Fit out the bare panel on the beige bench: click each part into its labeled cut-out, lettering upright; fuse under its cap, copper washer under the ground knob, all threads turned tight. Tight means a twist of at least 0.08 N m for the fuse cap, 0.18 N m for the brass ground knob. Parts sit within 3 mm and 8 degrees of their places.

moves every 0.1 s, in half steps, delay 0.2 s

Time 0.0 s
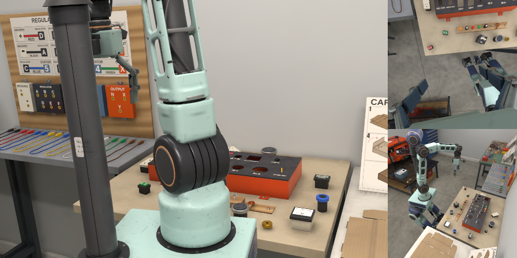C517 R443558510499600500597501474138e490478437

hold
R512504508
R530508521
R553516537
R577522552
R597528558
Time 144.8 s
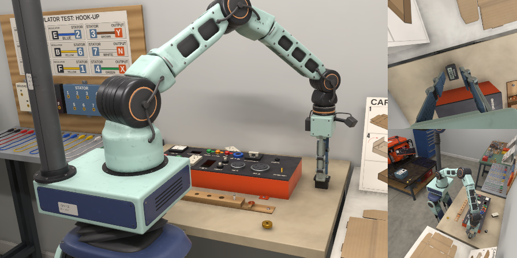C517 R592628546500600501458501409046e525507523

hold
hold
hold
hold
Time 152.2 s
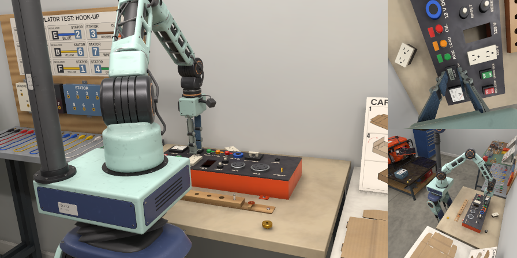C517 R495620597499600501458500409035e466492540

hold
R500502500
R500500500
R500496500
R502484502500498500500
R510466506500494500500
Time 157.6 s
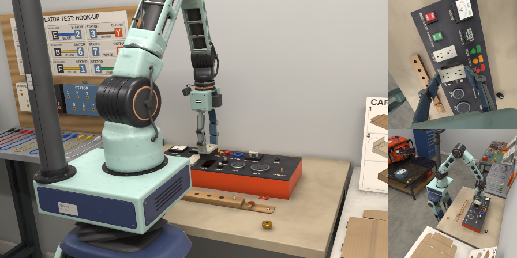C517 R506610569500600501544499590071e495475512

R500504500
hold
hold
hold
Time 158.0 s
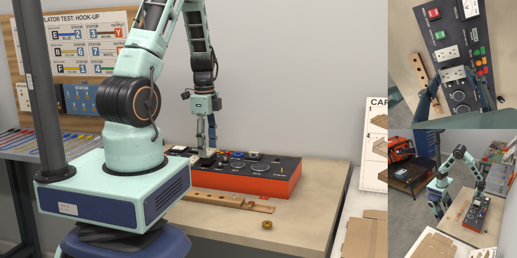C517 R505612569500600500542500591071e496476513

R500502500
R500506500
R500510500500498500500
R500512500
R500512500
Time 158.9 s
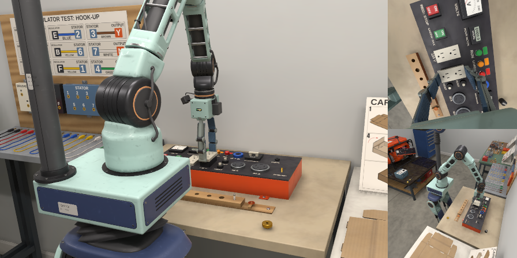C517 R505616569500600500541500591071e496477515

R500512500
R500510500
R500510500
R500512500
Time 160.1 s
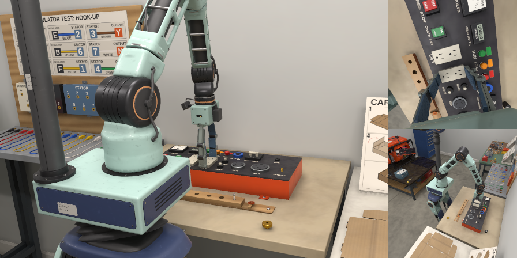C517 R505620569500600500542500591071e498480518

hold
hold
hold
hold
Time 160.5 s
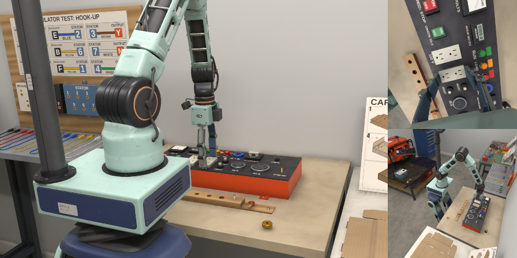C517 R505620568500600500542500591071e498480518

R502498502
R502496502
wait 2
R500496502500500500510
R500498502500500500508
hold
R500502498
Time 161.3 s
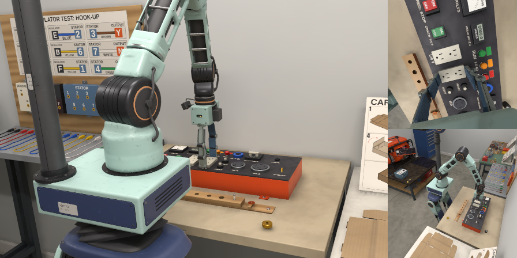C517 R505620569500600501542500591073e498480518

R500498498
R500490498
R502472496500504500500
R506460484500514500460
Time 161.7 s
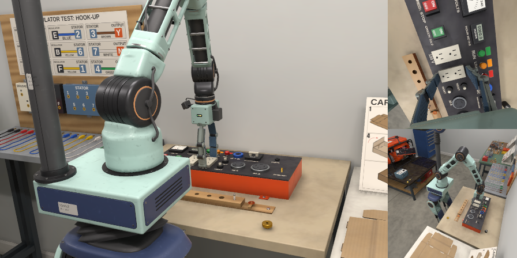C517 R505620569500600500542500591079e498479517

R519472448500542500460
R534494415500570500460
R542510397500586500460
R544518393500590500462
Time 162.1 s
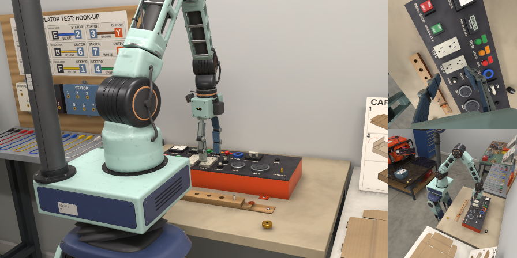C517 R508614561500600501561499579066e495475511

R544520391500590500500
R542520393498586500500
R538518407498576500500
R530516429498560500500
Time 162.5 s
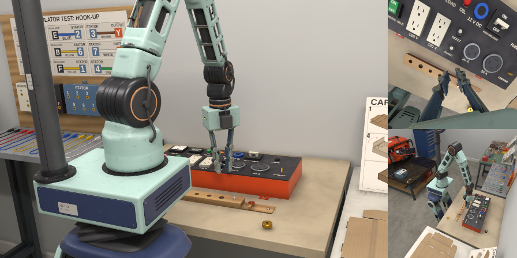C517 R516617541500600501595499532022e495470503

R519516452498538500500
R509516474500520500500
R502512490500508500500
R500508498
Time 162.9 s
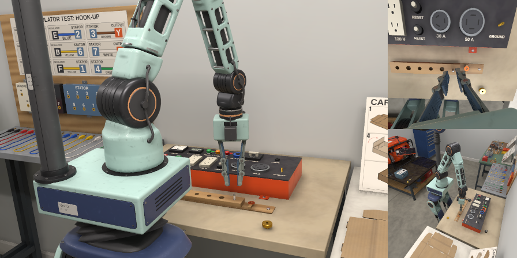C517 R523621524500600501599500485022e498470500

R500504502
hold
hold
hold
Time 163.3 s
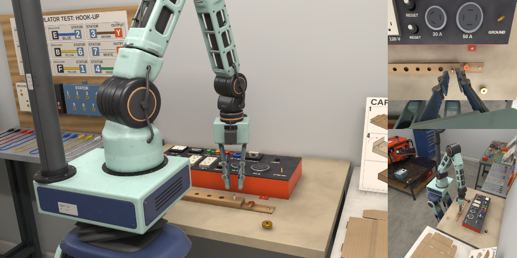C517 R523623523500600501599500483022e499471501

R500516500
R500530500
R500530500
R500522500
R500514500
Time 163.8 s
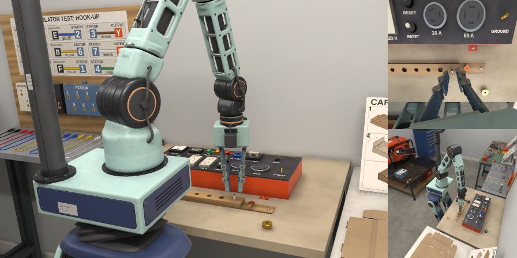C517 R523625523500600501599500483022e502473503

R500508500
R500504502
hold
R500500500
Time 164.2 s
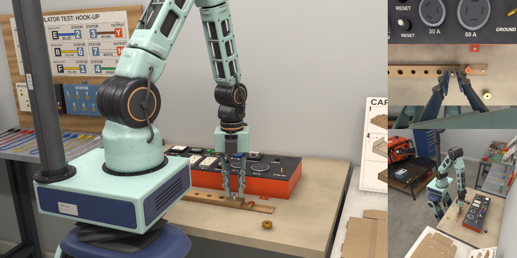C517 R523629523500600501599500483022e504476505

R500500498500500500484
hold
hold
hold
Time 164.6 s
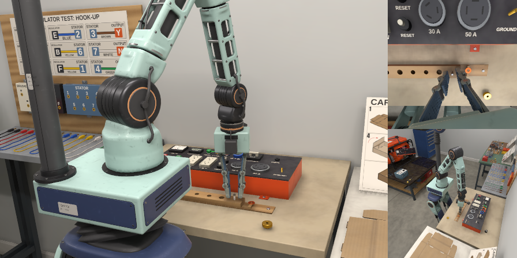C517 R523629523500600501599500483020e505476505

hold
hold
R500500502500500500497
hold
R500500500
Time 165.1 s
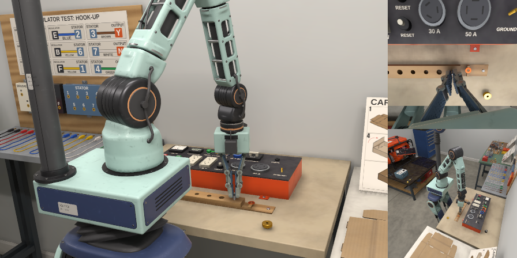C517 R523629523500600501599500483005e505476505

hold
hold
hold
hold
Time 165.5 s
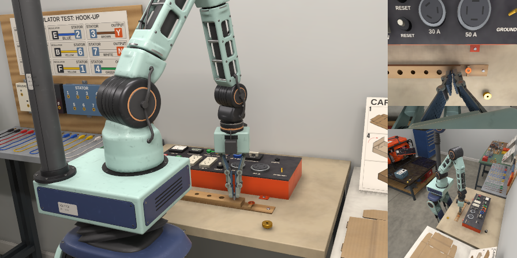C517 R523629523500600501599500483005e504476505

R500474500
R502444504
R514422516
R533414537
R555436563
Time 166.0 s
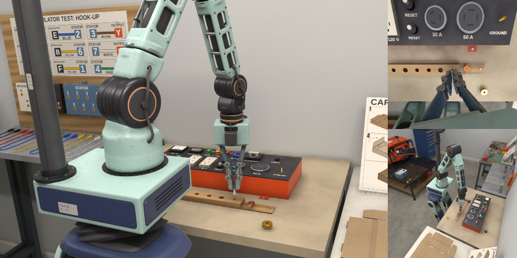C517 R523624524500600501599500483005e500472502

R570466584
R580486594
R584492596
R582494596
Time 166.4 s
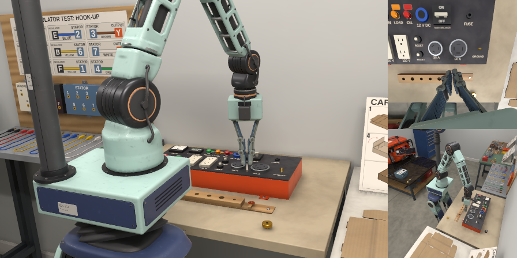C517 R533610536500600501599500483005e497470499

R578496592
R570498584
R559500569
R541504547
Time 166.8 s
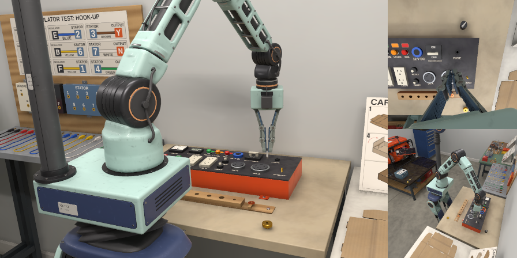C517 R554608559499600500599501483005e507480510

R523508527
R510510510
R502508502500500498500
R500506500
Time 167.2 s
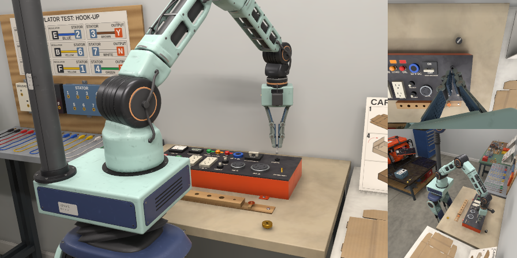C517 R561609567499600500599501483005e512488516

hold
hold
hold
R500502500
R500506500
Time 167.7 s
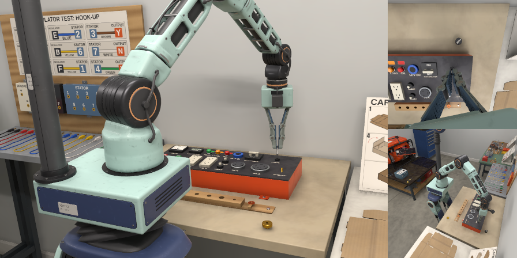C517 R561610568500600500599500483005e513489517

R500510500
R500512500
R500512500
R500512500
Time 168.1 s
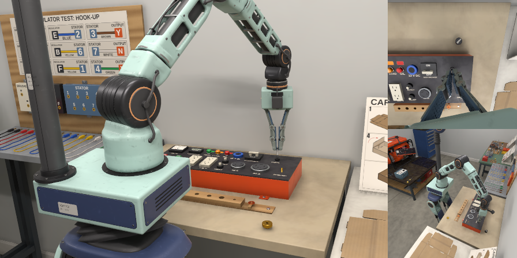C517 R561612568500600500599500483005e513489518

R500512500
R500512498
R500512500
R500512500
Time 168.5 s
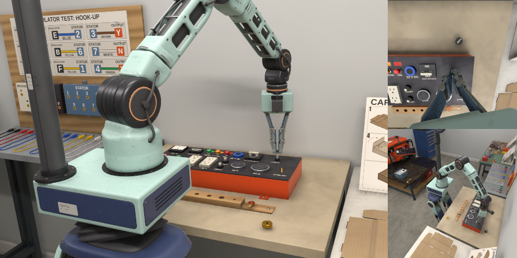C517 R561614568500600500599500483005e514490518

R500512500
R500510500
R500510500
R500508500
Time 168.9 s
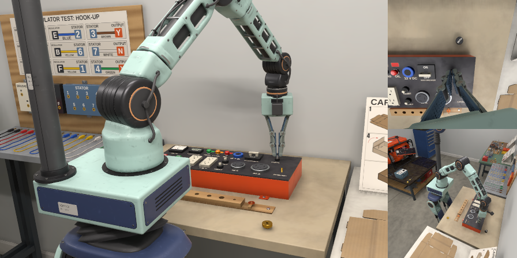C517 R561617568500600501599500483005e514492519

hold
hold
hold
R500500500500500500507
hold
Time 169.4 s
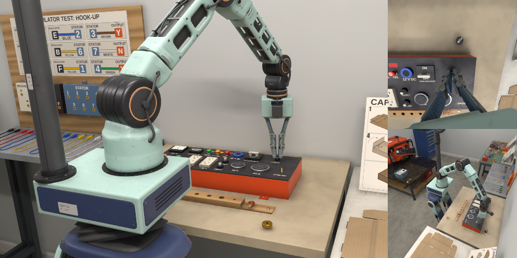C517 R561618568500600501599500483005e515492519

hold
hold
R500490500
R500470500
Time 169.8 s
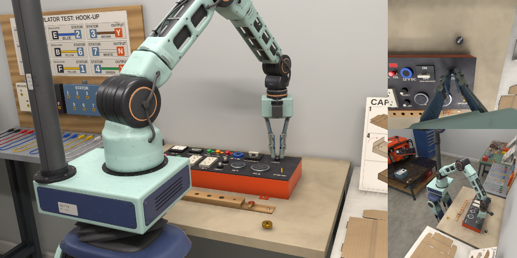C517 R561618568500600501599500483013e515492519

R510468512500508500528
R533490541500520500500
R551518563500530500500
R558534573500536500500
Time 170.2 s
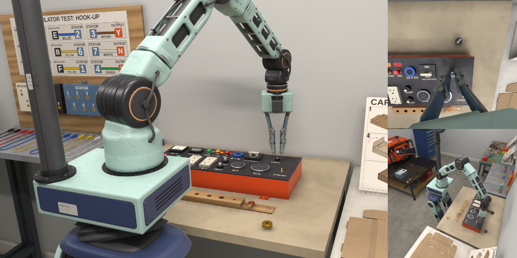C517 R562613569500600501598500481015e514491519

R553538565500532500500
R539536549502524500500
R523532531502514498500
R510526514502506498500
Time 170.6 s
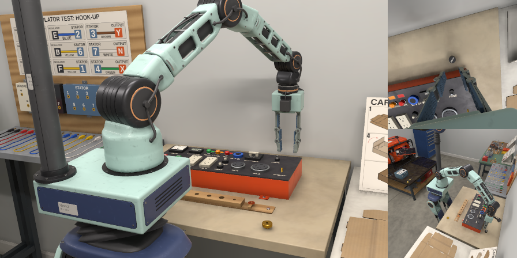C517 R572618581499600500592501461041e520508528

R502520504
R502512500
R500506500
hold
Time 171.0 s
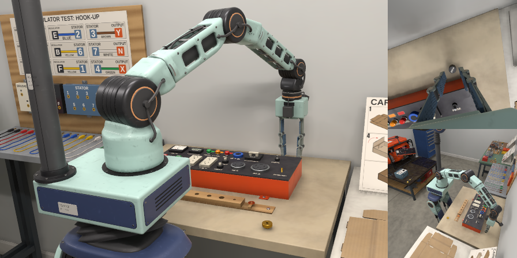C517 R577625587499600501588501453041e522516531

hold
hold
R500518500
R500534500
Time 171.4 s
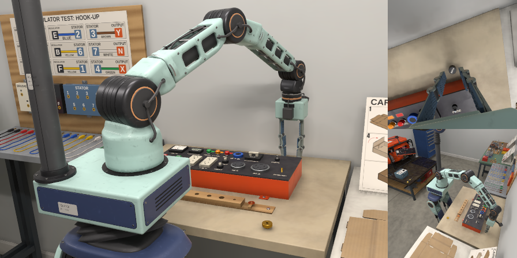C517 R577626587499600501588501453041e522516531

R500538500
R500528500
R500516500
R500510500500500500471
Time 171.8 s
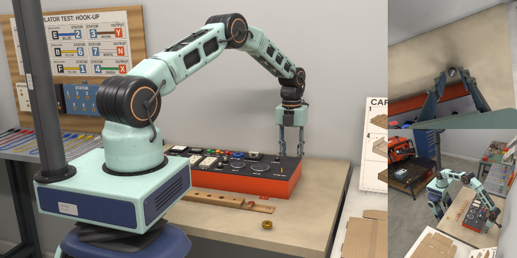C517 R577632587499600501588501453041e523519532

hold
hold
hold
hold
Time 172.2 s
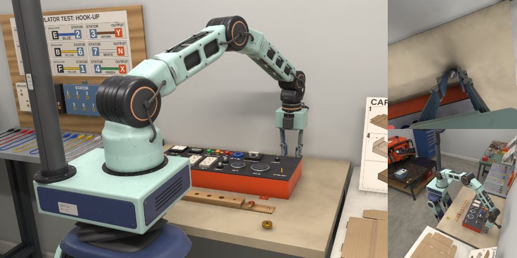C517 R577634587499600501588501453025e523521533

hold
R500496500
R500474500500496500500
R498450496500486500500
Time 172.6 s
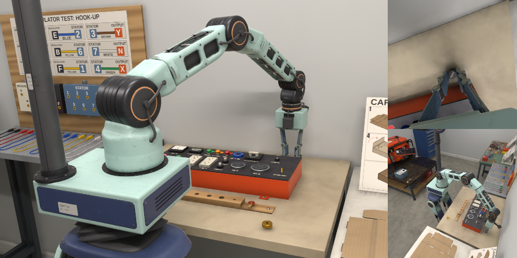C517 R577634587499600501588501453023e523521533

R490428486500458500500
R482420478500426500500
R479432472498408500500
R477454469498398500500
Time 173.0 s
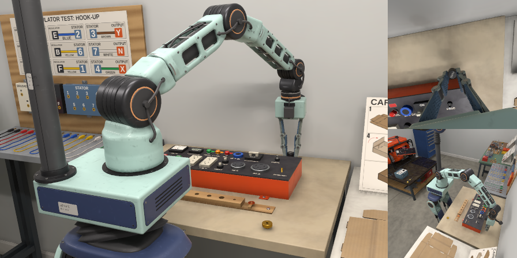C517 R575622585500600501596500473023e522513530

R477474469498396502500
R477482469498394502500
R477488469500396502500
R475490471500396500500
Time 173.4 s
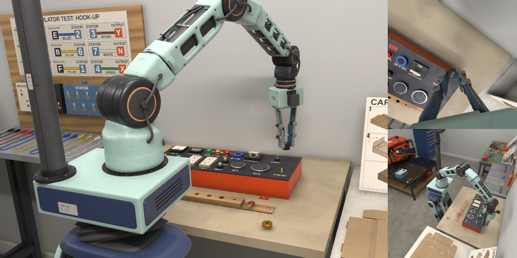C517 R570613578500600501588500548023e521500521

R477492469500394500500
R477492471500396500500
R479494474498410502500
R482496480498426502500
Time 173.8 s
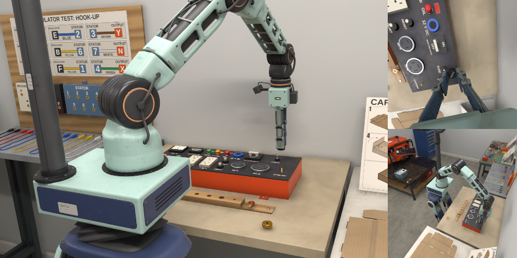C517 R565611573500600501537499593023e523494512

R488502486500448502500
R494508492500470500500
R498510496500488500500
R498508500
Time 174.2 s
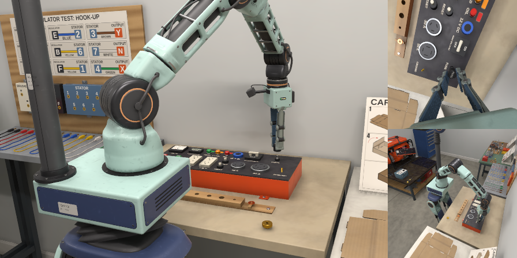C517 R561610568500600501479499598023e525491505

R500504500
R500502500500500500500
hold
hold
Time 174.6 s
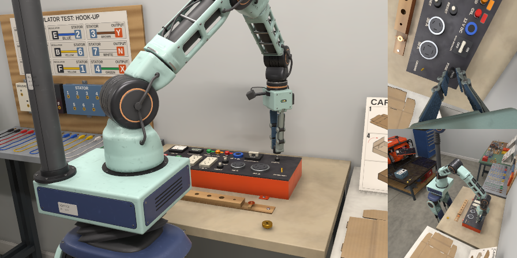C517 R561612568500600501476499597023e525492505

hold
R500500500500496500500
R500502500500492500500
R502506500500492500500
R502508502
R500510502
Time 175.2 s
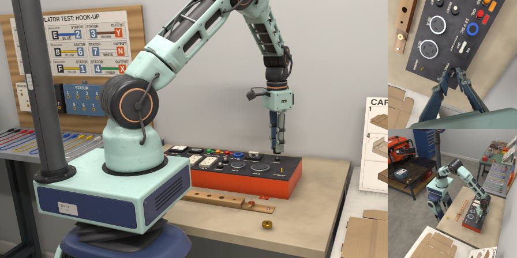C517 R561612568500600501472499596023e526492505

R500510500
R500512498
R500512500
R498510500
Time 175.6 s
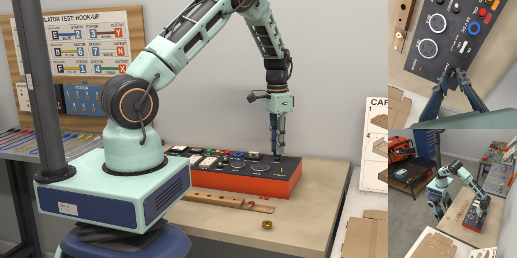C517 R561614568500600501471499596023e527493506

R500510500
R500510500
R500510500
R500500500
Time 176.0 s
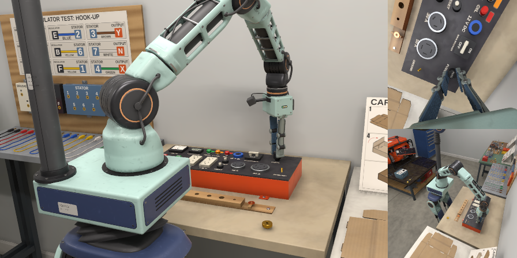C517 R561617568500600501471499596023e527494506

hold
hold
hold
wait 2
R500500500500504500504
